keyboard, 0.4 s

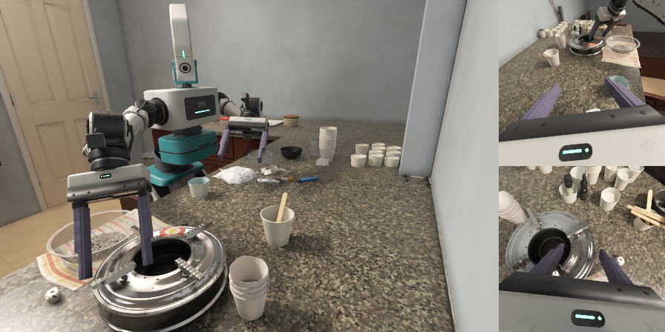R -236 288 352, 17 82 -55, -98 7 -20, 88. L -38 224 751, -18 50 -85, -98 -6 18, 112. Camera 337, -1 32 95, 100 4 0

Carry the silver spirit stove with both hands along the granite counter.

R> d1 f3 s2 x48
